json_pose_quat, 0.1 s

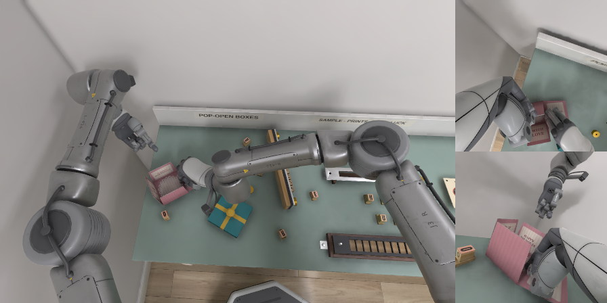R 644 190 13, 16 39 -91, 79 51 36, 0, tips 23 48 87, 19 50 134, 6 47 80, -11 44 71. L 718 244 129, -67 -54 -50, -39 -31 87, 0, tips 22 -47 87, 19 -52 135, 7 -47 80, -11 -44 72. Base. Camera 323 110 784, 45 -10 -89, -24 -97 -1
{"right": {"position": [0.644, 0.190, 0.013], "rotation": [0.016, -0.449, -0.867, -0.215], "gripper": 0.000, "thumb": [0.023, 0.048, 0.087], "index": [0.019, 0.050, 0.134], "middle": [0.006, 0.047, 0.080], "ring": [-0.011, 0.044, 0.071]}, "left": {"position": [0.718, 0.244, 0.129], "rotation": [0.452, 0.780, -0.376, -0.214], "gripper": 0.000, "thumb": [0.022, -0.047, 0.087], "index": [0.019, -0.052, 0.135], "middle": [0.007, -0.047, 0.080], "ring": [-0.011, -0.044, 0.072]}, "base": [0.000, 0.000, 0.000]}

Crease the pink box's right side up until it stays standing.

{"right": {"position": [0.648, 0.158, 0.011], "rotation": [0.012, -0.468, -0.857, -0.215], "thumb": [0.022, 0.048, 0.087], "index": [0.018, 0.051, 0.134]}, "left": {"position": [0.717, 0.245, 0.129], "thumb": [0.022, -0.048, 0.087], "middle": [0.007, -0.047, 0.081], "ring": [-0.010, -0.044, 0.072]}}
